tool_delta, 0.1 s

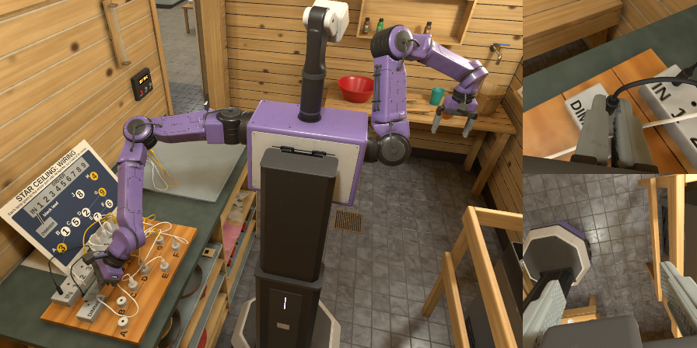R 673 662 1095, 0 100 0, 97 0 -24, 94. L -499 925 605, -59 68 -43, -59 0 81, 10. Base. Camera 1023, 0 62 79, 100 -1 0

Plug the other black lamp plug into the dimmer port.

R500500500 L494500506500500500490 B500500500
